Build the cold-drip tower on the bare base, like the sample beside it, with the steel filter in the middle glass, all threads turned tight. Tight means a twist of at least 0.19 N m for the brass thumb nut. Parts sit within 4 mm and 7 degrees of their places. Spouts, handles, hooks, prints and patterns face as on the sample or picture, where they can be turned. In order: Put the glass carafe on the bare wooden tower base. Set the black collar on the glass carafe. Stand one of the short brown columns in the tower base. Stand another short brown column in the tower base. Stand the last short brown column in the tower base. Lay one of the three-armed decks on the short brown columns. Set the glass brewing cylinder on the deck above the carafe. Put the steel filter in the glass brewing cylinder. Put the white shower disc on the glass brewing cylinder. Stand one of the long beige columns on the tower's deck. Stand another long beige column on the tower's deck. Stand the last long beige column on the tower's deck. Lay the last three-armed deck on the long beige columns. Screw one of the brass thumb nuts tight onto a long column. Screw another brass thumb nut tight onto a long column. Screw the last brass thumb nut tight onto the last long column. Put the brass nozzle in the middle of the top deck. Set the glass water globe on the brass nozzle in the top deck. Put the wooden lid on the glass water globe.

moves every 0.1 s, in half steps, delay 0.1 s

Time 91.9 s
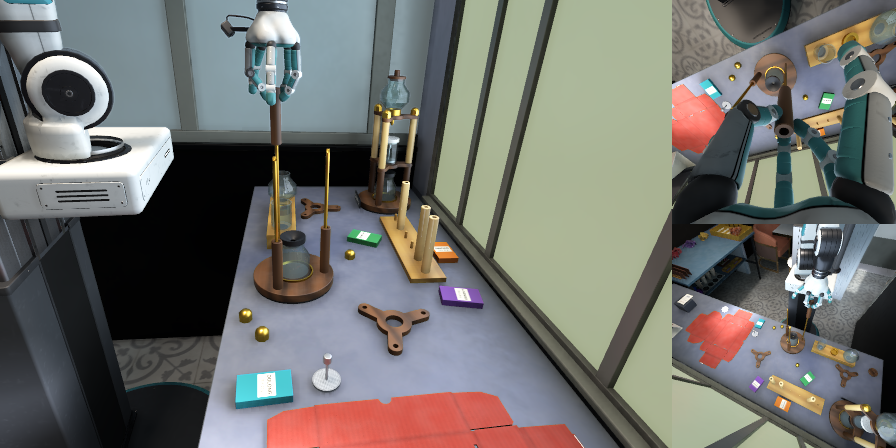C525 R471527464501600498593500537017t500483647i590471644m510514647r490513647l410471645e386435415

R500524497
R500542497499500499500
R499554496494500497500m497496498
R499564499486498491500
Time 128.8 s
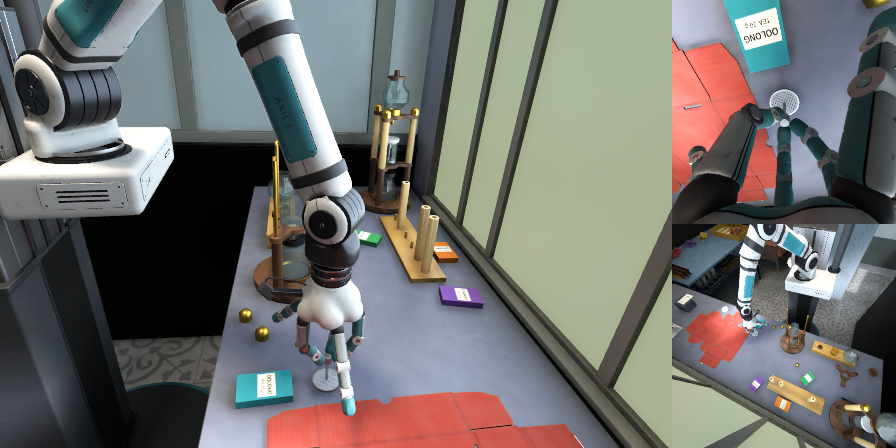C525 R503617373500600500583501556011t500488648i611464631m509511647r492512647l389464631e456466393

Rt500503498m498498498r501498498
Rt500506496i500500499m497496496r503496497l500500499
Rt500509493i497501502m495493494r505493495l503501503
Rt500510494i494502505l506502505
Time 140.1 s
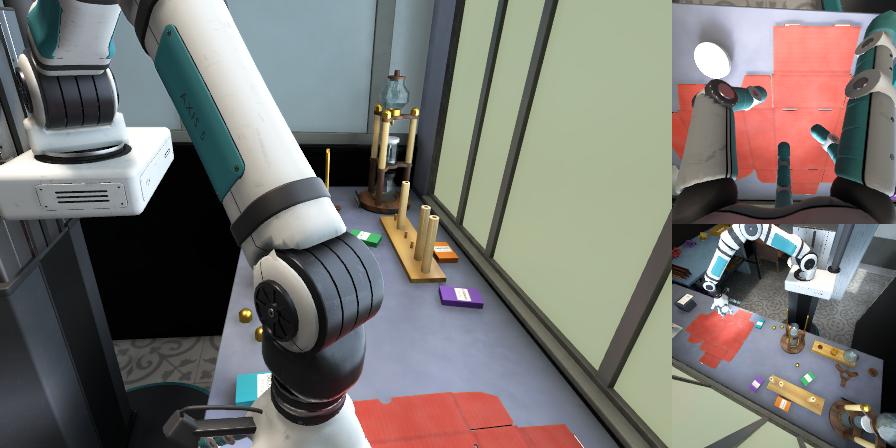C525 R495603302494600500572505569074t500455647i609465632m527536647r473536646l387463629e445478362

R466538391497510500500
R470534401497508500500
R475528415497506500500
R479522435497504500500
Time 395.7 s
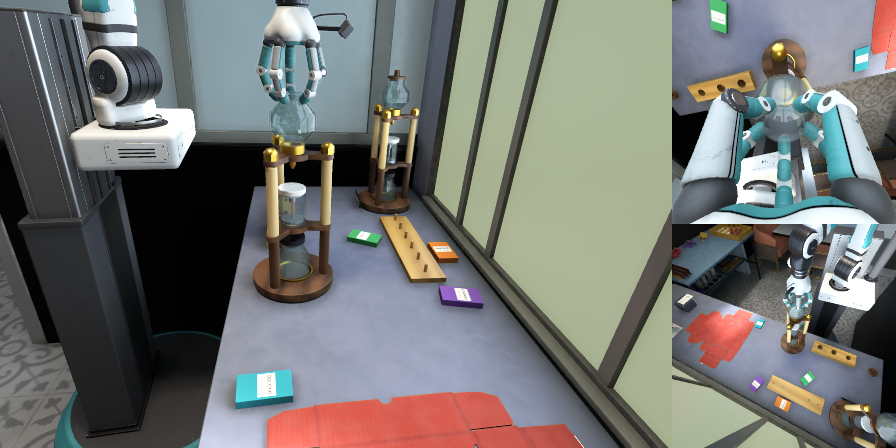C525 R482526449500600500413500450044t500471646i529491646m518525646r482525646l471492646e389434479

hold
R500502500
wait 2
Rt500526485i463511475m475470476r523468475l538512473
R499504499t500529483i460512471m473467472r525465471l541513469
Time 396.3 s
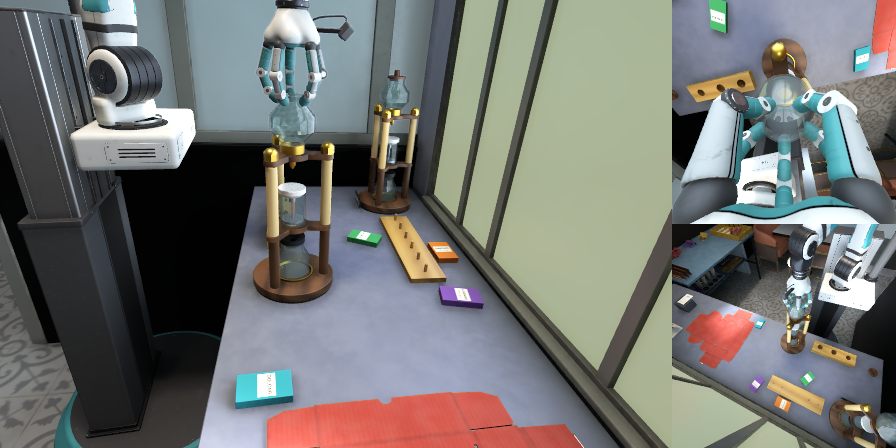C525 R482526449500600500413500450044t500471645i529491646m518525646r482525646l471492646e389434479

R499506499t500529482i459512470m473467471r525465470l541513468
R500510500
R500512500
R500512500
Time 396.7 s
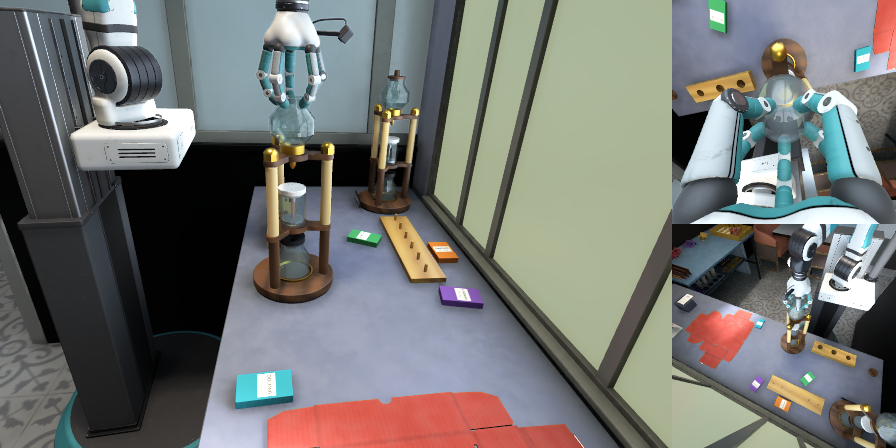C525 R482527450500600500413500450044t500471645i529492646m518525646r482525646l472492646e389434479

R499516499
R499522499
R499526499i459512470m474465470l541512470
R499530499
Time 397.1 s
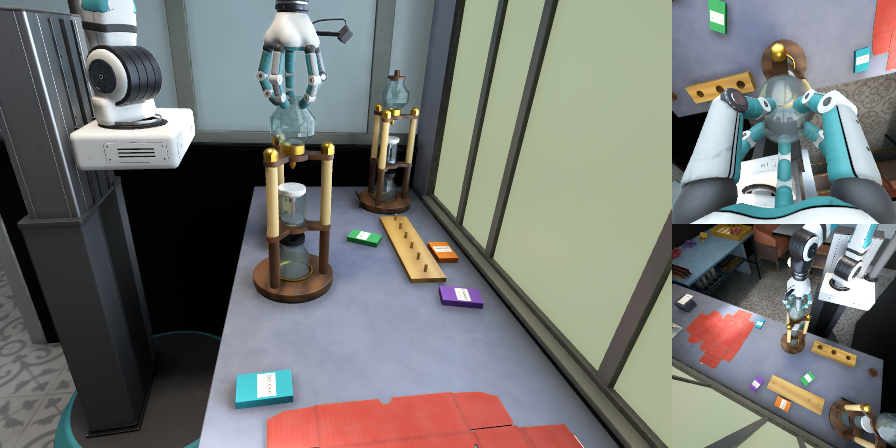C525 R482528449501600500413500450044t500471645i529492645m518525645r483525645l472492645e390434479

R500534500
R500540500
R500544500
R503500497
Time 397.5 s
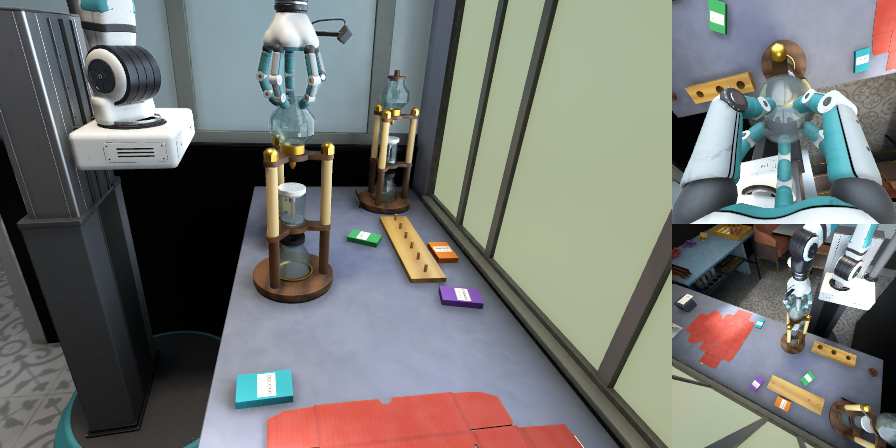C525 R481528449501600500413501450044t500471645i529492645m518524645r483525645l472491645e390434479

hold
hold
hold
hold
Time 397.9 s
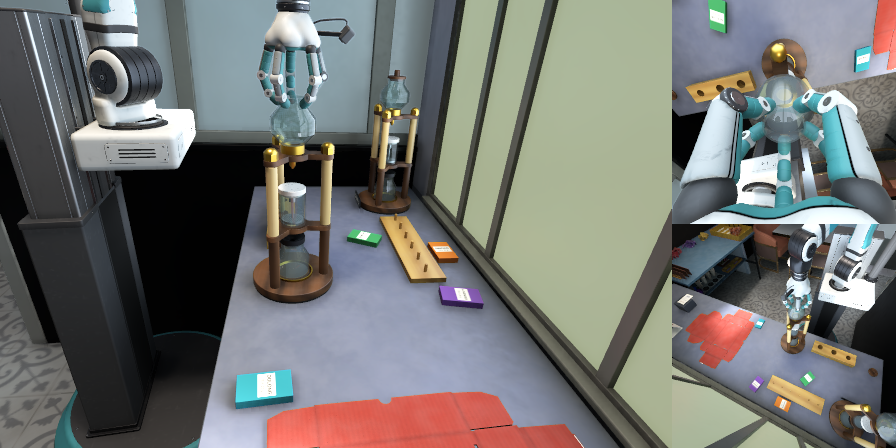C525 R482528449500600500413500450044t500471645i529491645m518524645r482525645l472491645e390434479

hold
R497502500t500517492i475508487m484479487r515479487l525508487
Rt500502499i497501499m498498499r502498499l503501499
R500500500t500499500i500500501m500500501r500500501l500500501
R500500500i500500499m500500499r500501500l499500500
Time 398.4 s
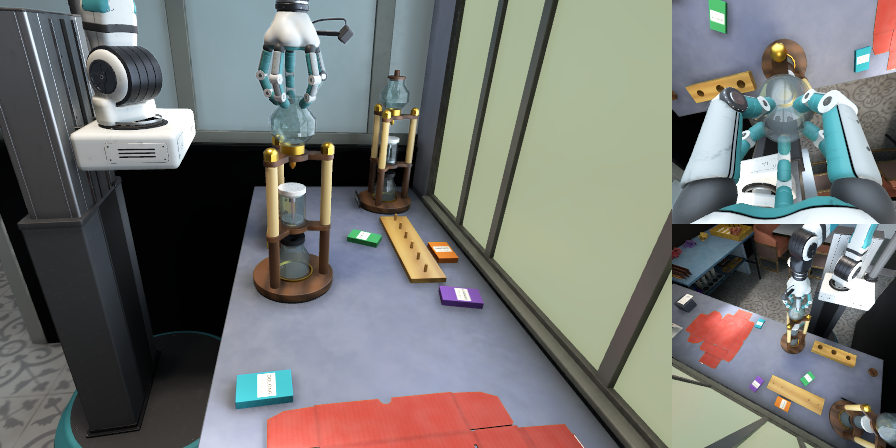C525 R482527449500600500413500450046t500469645i530491646m519525646r482526645l470491646e389434479

Rt500500499i500500499m500500499
R499498499t500500499i500500499m500500499r500500499l500500499
R499488499t500497500i502499500m501501500r499501500l498499500
R499478499m501501500r499501499l498499499
R499472499m501501500r499501499
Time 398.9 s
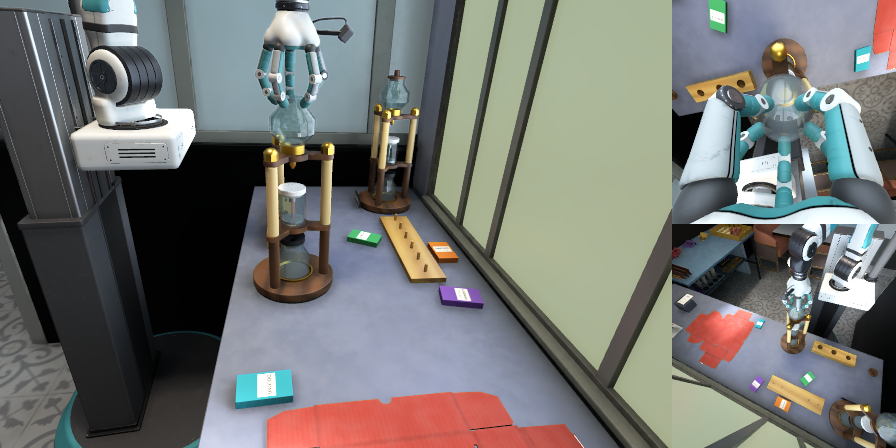C525 R482526449500600500413500450051t500467645i532490646m520527646r481528646l468490646e389434479

R500472500t500501500r499501500
R500482500t500499501i502499501m501502501l498499501
Rt500498501m501502501r498502501l497499501
R499498499t500497501i502499500m501502501
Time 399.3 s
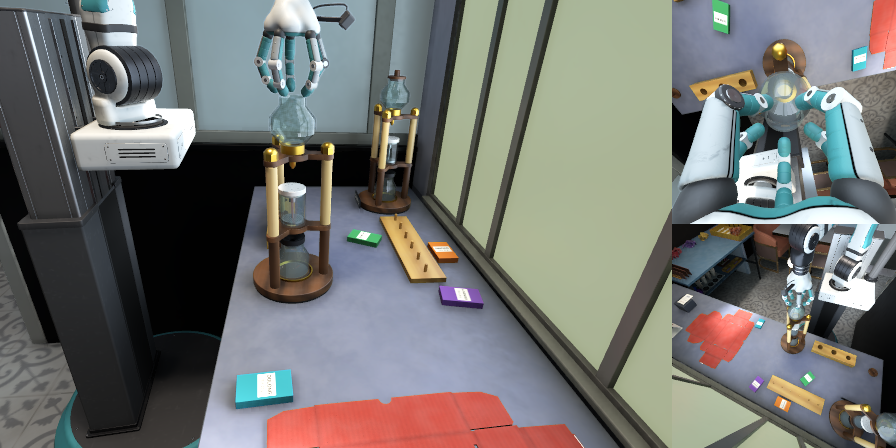C525 R482522450500600500413500450054t500465646i534489647m521528646r479529646l466489646e388434480

Ri502499500r499501501
R499496499t500501500i498500500m499499500r500500501l501500500
R500484500500498500500t500505500i494502500m497496500r502497500l505501500
R498472504t500508500i491503500m495493500r504494500l508502500
R496462514500496500500t500510500i489504500m493492500r506491500l510503500
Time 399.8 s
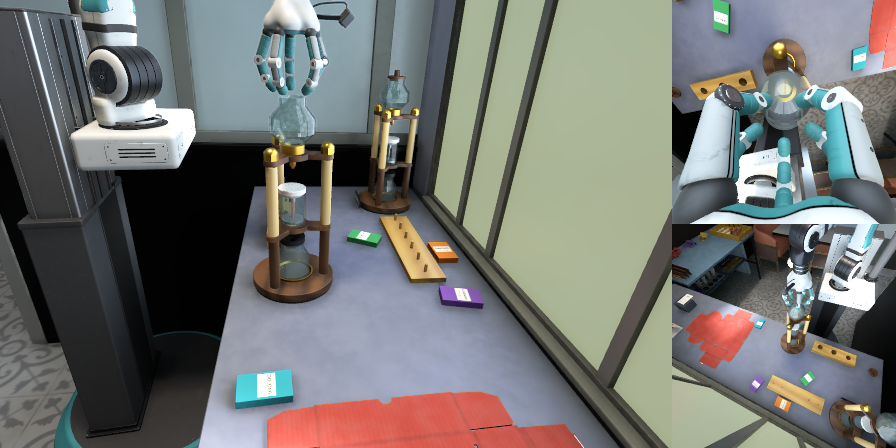C525 R482519450500600500414500449052t500467646i532490647m520527646r479529646l467489646e387434480

R493464528500496500500t500504500i495502500m497496500r506491500l509503500
R492486548500494500500t500504500i495502500m497496500r503496500l504502500
R491510568500494500500t500503500m498497500r503497500l504501500
R489534586500490500500t500507498i489503496m494491496r505493496l508503496
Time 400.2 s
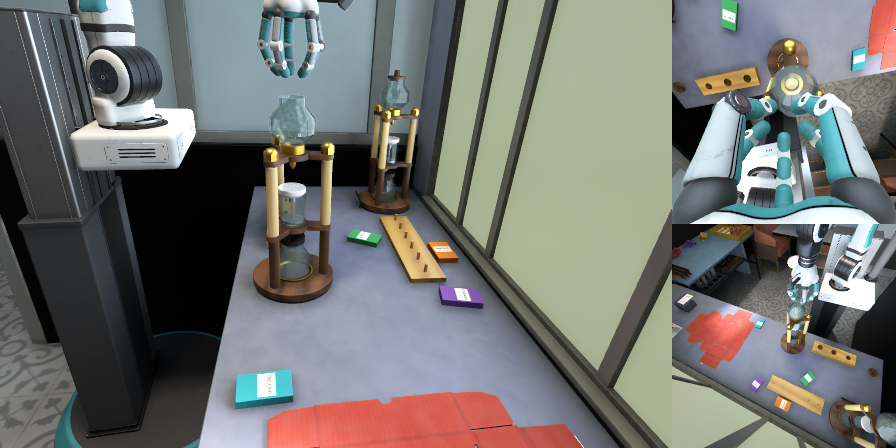C525 R481514456500600500415500447037t500473646i525492647m516522647r485521647l476492646e384434481

R486548598500488500500t500500501i499500500m499499500r501499500l501500500
R483556607501486499500t500501500i497501499m498497499r502497499l503501499
R482558608503484500500t500508496i489504494m493490494r507490494l511504494
R482558608503484500500t500500501i503499501m501502501r499501501l498500501
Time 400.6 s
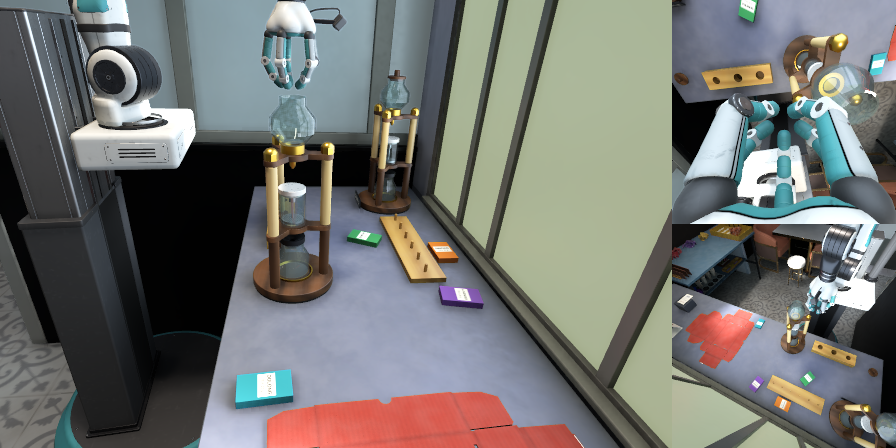C525 R477525479500600499421500439028t500477646i520494646m513517645r487517645l480493645e380434480

R485558608501484501500t500498501l496499502
R486558610500482500500
R484558611501480499500
R483558610503480500500
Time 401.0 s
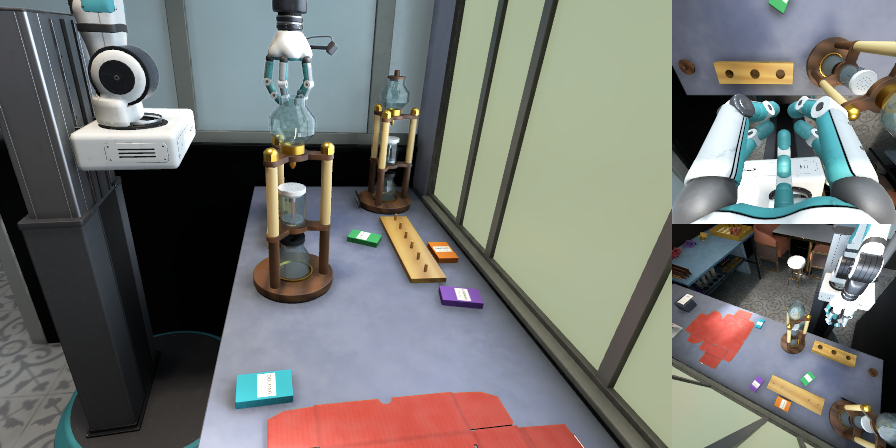C525 R474538503500600498430499429029t500477646i522493646m513518646r487518646l478493646e385434480

R485558608503480500500
R486560610503480500500
R484558611503480500500
R484558611503480500500
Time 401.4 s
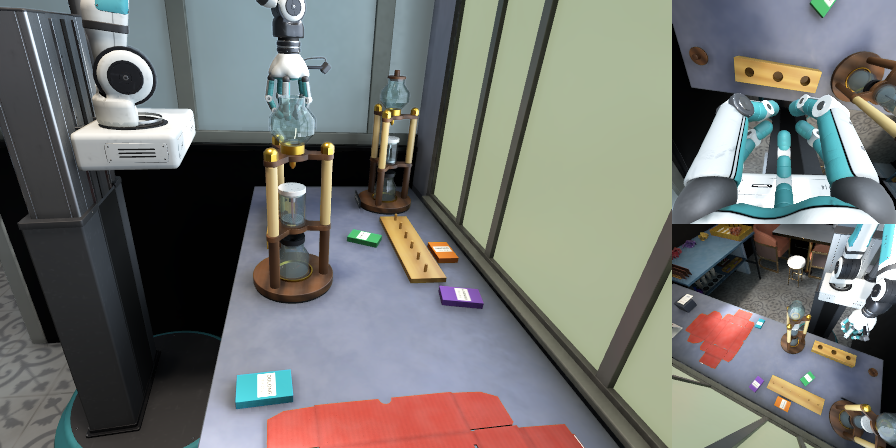C525 R471550527500600499441499419031t500476646i522493646m514519646r487519646l478493646e396435486

R485558608503480500500
R485558608501480499500
R485558608501480499500
R486558610503480500500
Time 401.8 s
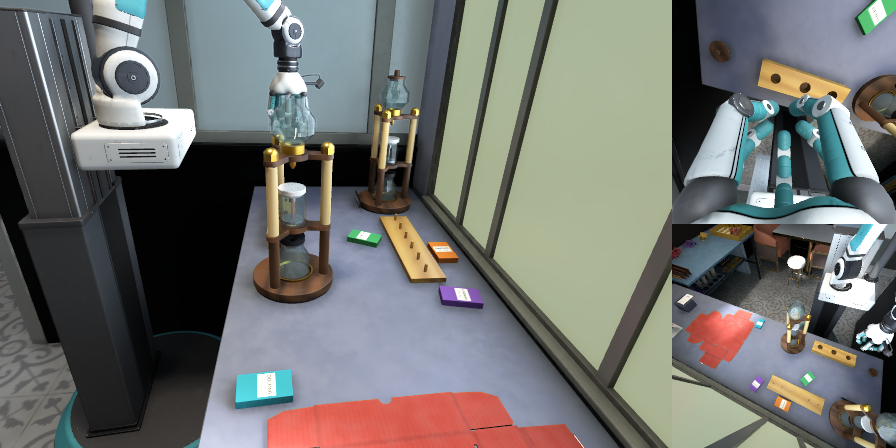C525 R467563551500600499453499411031t500476646i522493646m514519646r486519646l478493646e408439500

R486558610503482500500
R486558610503484500500
R486562607503484500500
R486574598503484500500
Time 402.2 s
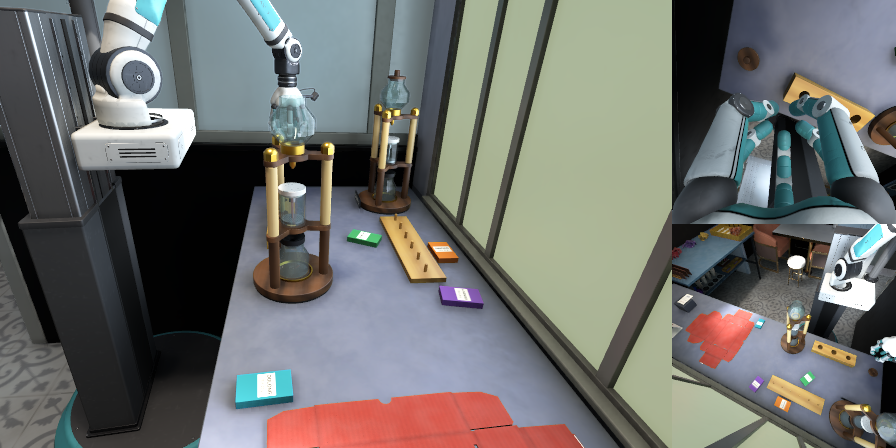C525 R464576574500600499465499406031t500476646i522493646m514519646r486519646l478493646e416448517

R489586586501486499500
R491600565501488499500
R495606545503488500500
R497600524503490500500
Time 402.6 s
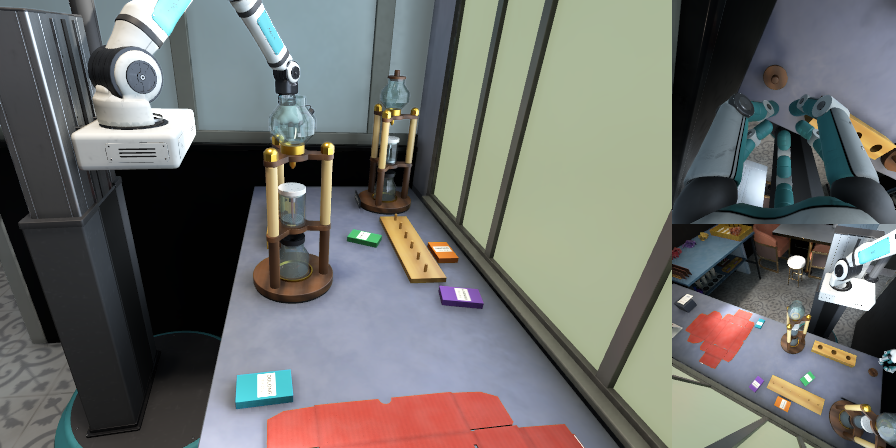C525 R462595591500600499475499403031t500476646i522493646m514519646r486519646l478493646e422462534

R501584510
R500560500501498499500
R500540497
R500518497
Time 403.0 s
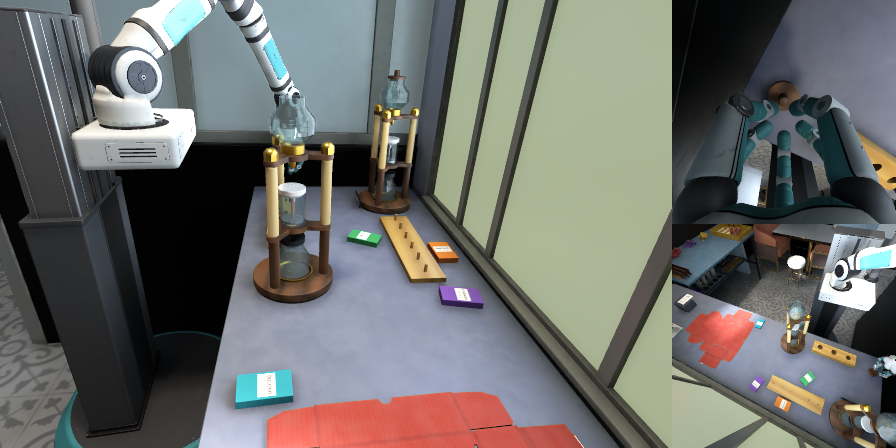C525 R462611594500600499479499402031t500476646i522493646m514519646r486519646l478493646e426470540

R500504497
hold
hold
R499510499
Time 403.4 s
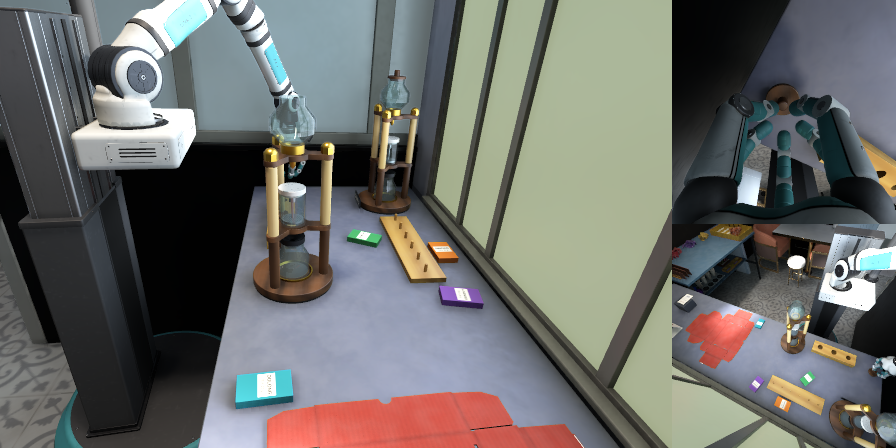C525 R462613594500600500479500402031t500476646i522493646m514519646r486519646l478493646e426471540

R497524500
R497538500501500501500
R497544500
R497540497
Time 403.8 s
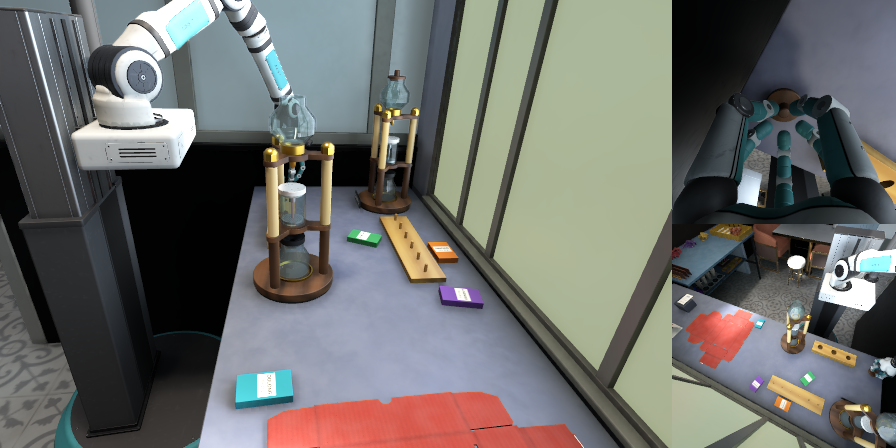C525 R462621594500600500479500402031t500476646i522493646m514519646r486519646l478493646e428476543

R497528497
R499512499
hold
hold
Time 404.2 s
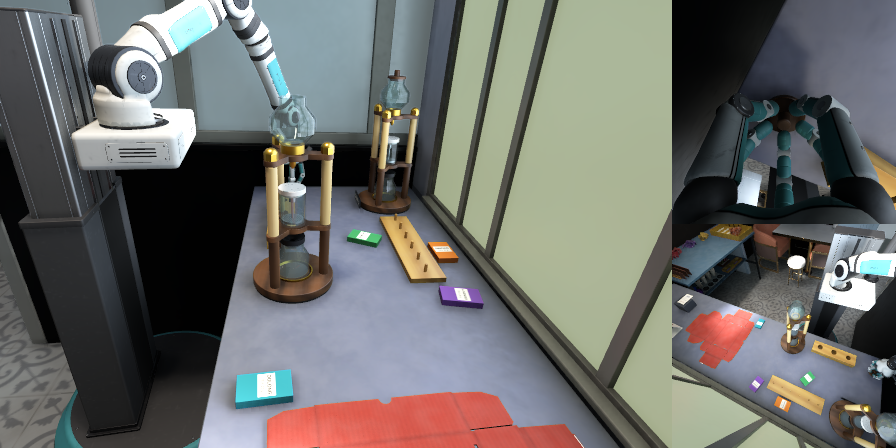C525 R462625594500600500479500402031t500476646i522493646m514519646r486519646l478493646e429479544

hold
Rt500503500i497501500m498497500r502498500l503500500
R499500499t500505500i495501500m497496500r503497500l504501500
Rr503496500
Rt500505500i495502500m497496500r503496500l504502500
Rt500505500i495502500m497496500r502496500l504501500
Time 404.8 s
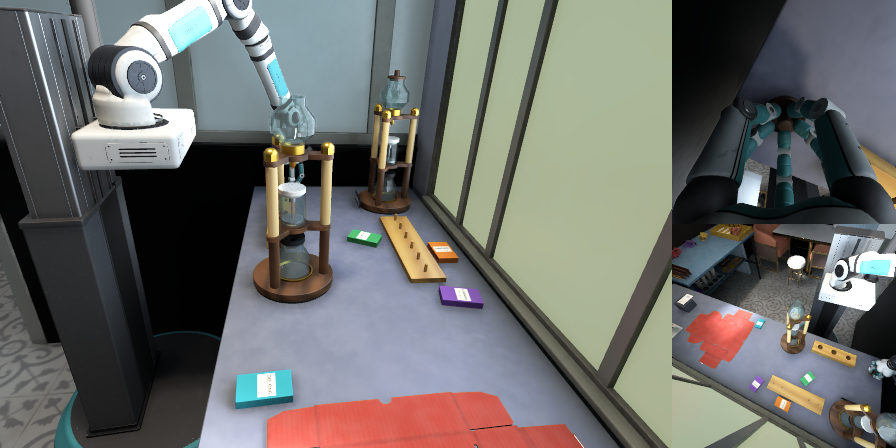C525 R462625594500600500479500402022t500481646i518494647m511516647r489516646l481494646e429479544

Rt500505500i495502500m497496500r503496500l504501500
Rt500505500i495502500m497496500r503496500l504501500
Rt500503500i495502500m497495500r503496500l504502500
Rt500500499i499500499m500500499r500500499l505502500
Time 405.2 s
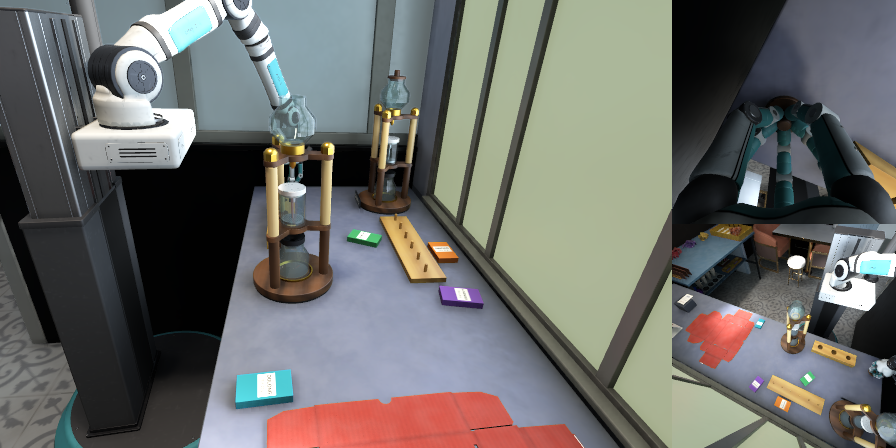C525 R462625594500600500479500402014t500485647i514495647m509513647r491513647l485495647e429479544

Rt500503498i495501497m497496497r503496497l503501498
Rt500508496i490503494m494491494r506491494l508502495
Rt500511495i485505492m491487492r509487492l512504492
Rt500509496i488504493m493490493r507490494l510503494
Rm493490494
hold
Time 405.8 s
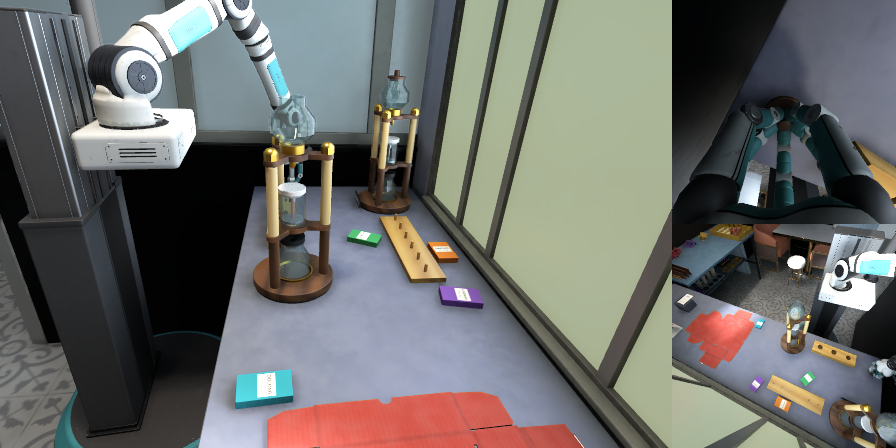C525 R462625594500600500479500402012t500486647i513496647m508512647r491512647l486495646e429479544

Rr508490494
hold
R499494496
R499484493
R501472486
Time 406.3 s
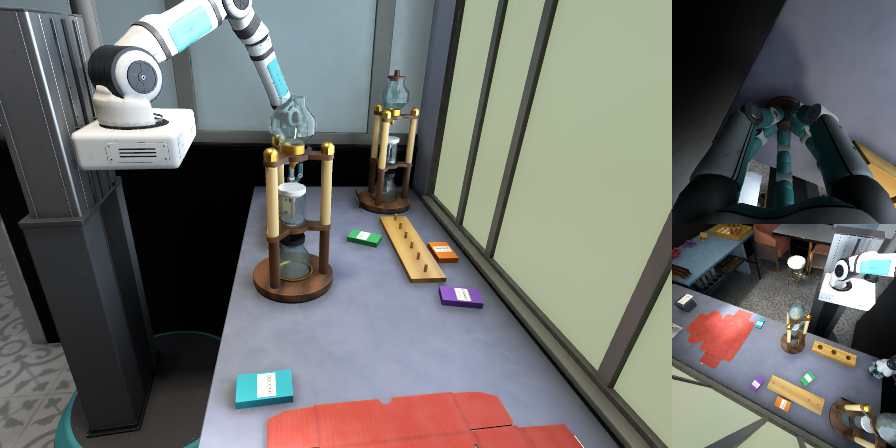C525 R462624594500600500479500402012t500486647i513496647m508512647r491512647l486495646e429478544

R503460468500504500500
R506450446500508500500
R509436427500512500500
R511426414500516500500
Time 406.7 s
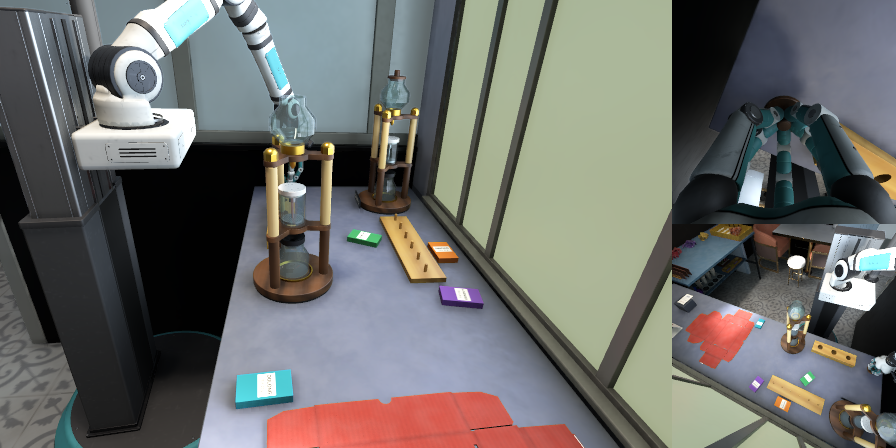C525 R463614584500600500474500403012t500486647i513496647m508512647r491512647l486495646e428468536

R512422406500518500500t500510495i487505493m492488492r509489492l512504493
R512420403500520500500t500511494i486505491m491487491r510488491l513504492
R512418403500522500500i484505490m490486490r510487490l514504491
R512418403499524501500
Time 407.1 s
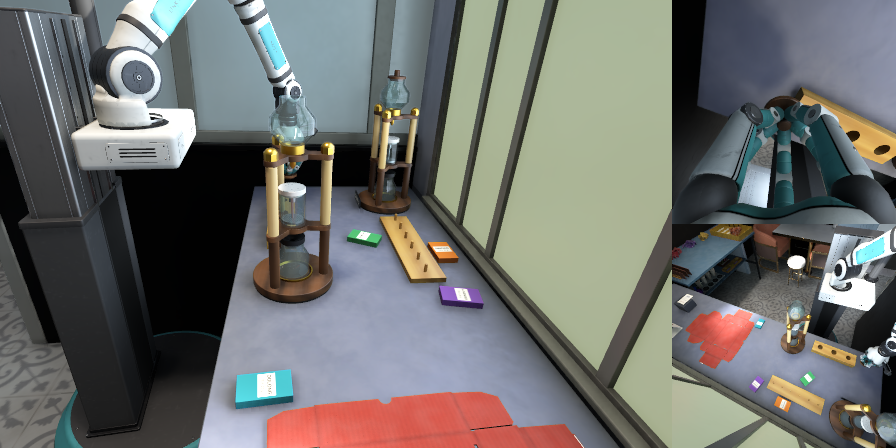C525 R466597564500600501460501408012t500486647i513496647m508511647r492512647l487496646e424452519

R512418403499526501500
R514418402497528500500i485505491
R514418402497528500500
R512418403499528501500
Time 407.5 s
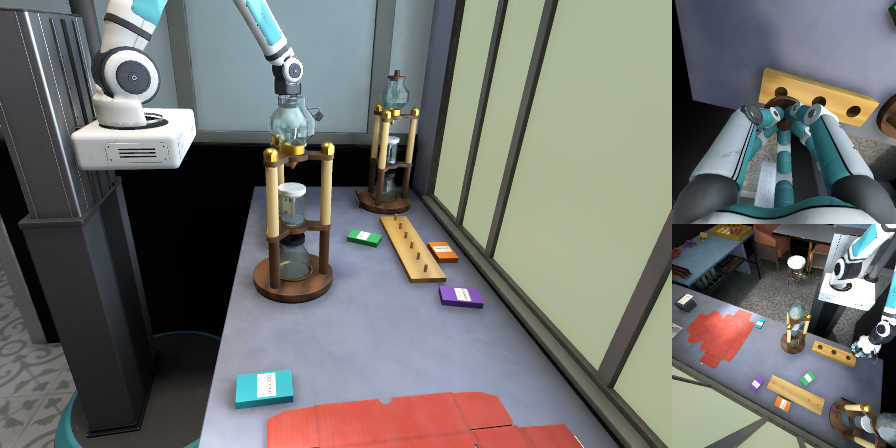C525 R469580543500600501443501418011t500486647i513496647m508511647r492511647l487495646e414441501

R512418403499530501500
R512418403499532501500
R514416402497532500500
R514416402497530500500
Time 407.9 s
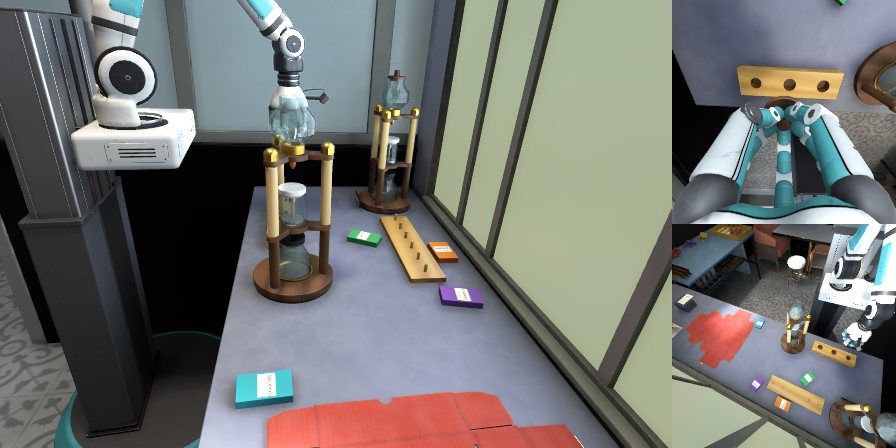C525 R471563523500600501425501433011t500486647i513496647m508511647r492511647l487495646e400436487

R515418403499530501500
R515418403500530500500
R515418403497530500500
R514416402497530500500
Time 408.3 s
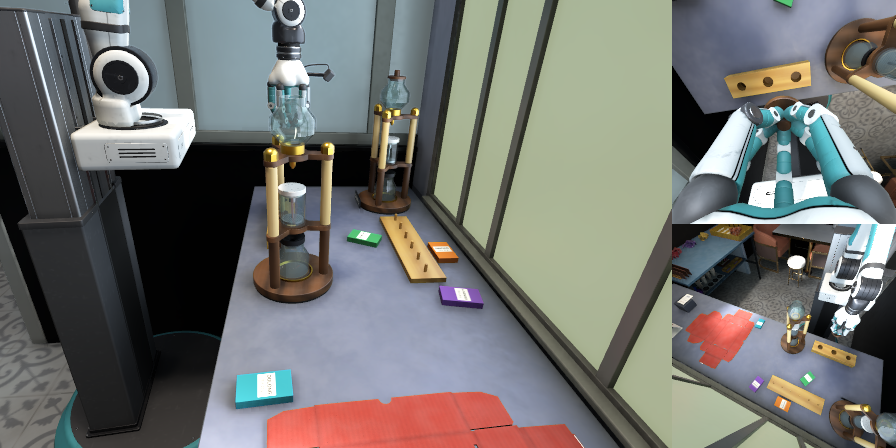C525 R474545502500600501413501451011t500486647i513496647m508511647r492511647l487495646e387434480

R515416400499528501500
R516416402499528501500
R516418402499528501500
R516418402499526501500
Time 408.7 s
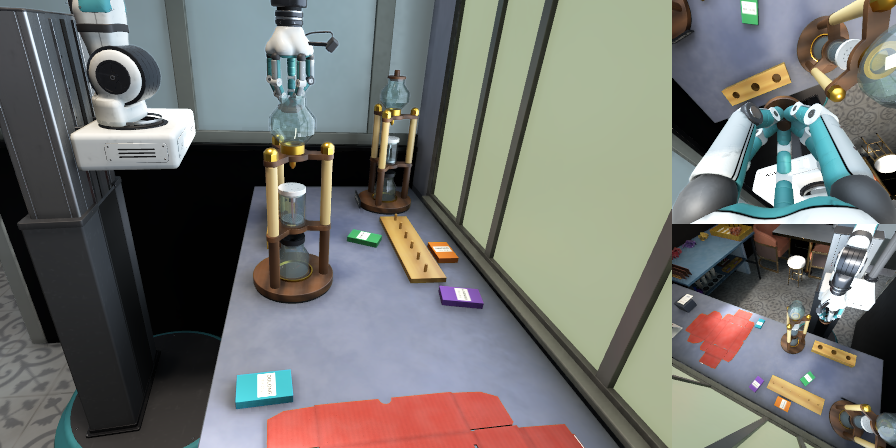C525 R477528482500600502404501471011t500486647i513496647m508511647r492511647l487495646e380434480

R515418400499524501500
R515418403497522500500
R513426410497518500500
R513440419499516501500
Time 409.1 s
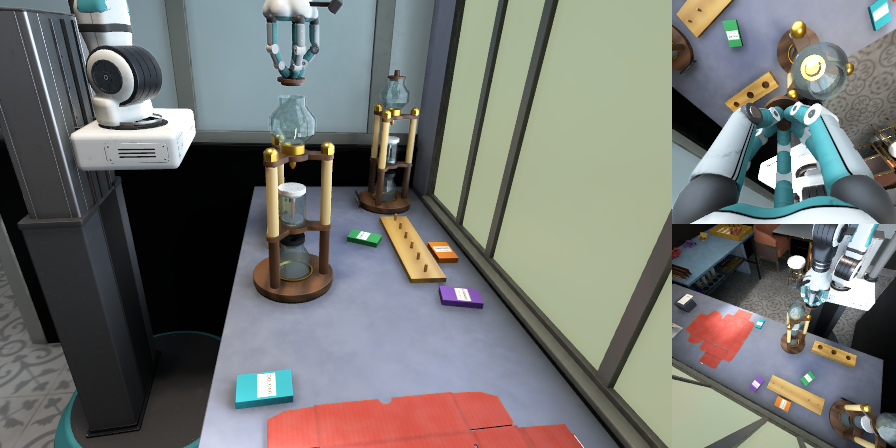C525 R480511462500600501401501486011t500486647i513496647m508511647r492511647l487495646e381434481

R511464431499512501500
R508490447500508500500
R505522463500506500500
R503544476497506500500t500512493i485506491m491486490l513504492
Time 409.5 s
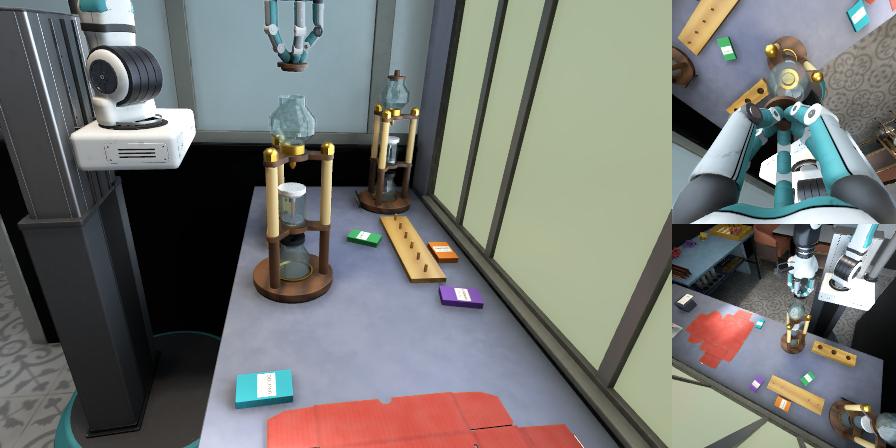C525 R481508451500600502400500493011t500486647i513496647m508511647r492511647l487495646e385434481

R502546487497506500500
R499536496
R499518499
hold
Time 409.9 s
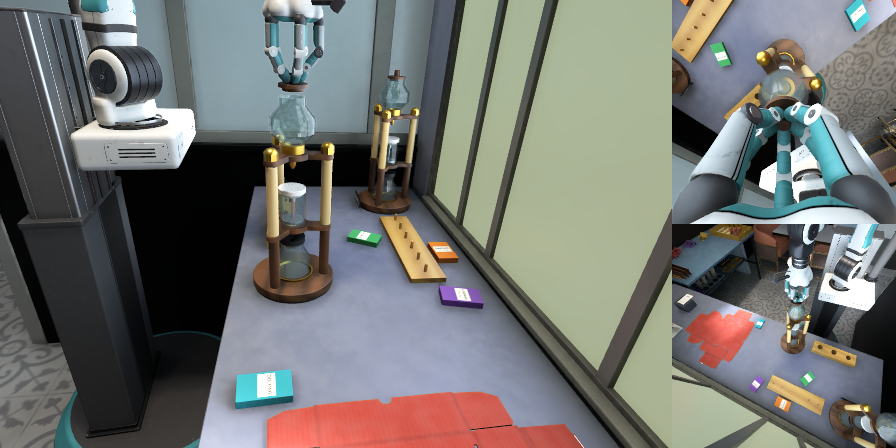C525 R482517449500600501400500496011t500487647i513496647m508511647r492511647l487495646e387434480

hold
R499500501
R497502503
R496506504
R497508503
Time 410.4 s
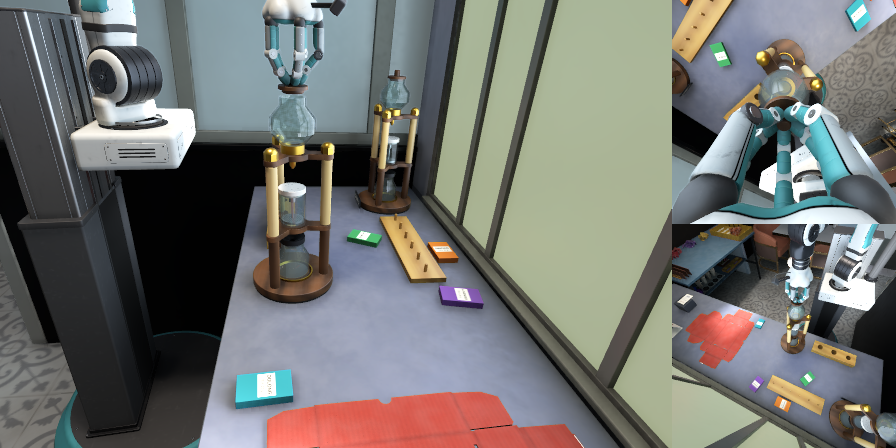C525 R482517449500600500400500496011t500487647i513496647m508511647r492511647l487495646e387434480

R497508500
R499510499
R499510499
R499510499
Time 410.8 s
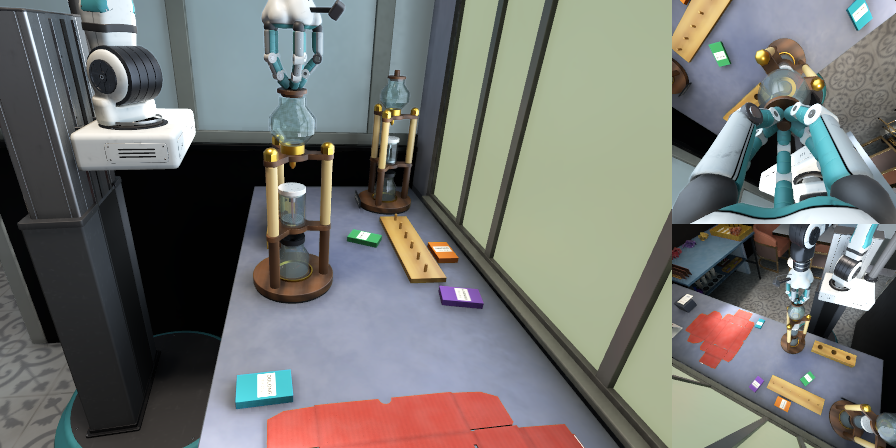C525 R481519450500600500400500496011t500487647i513496647m508511647r492511647l487495646e387434480

R499508499
hold
R499502499
hold
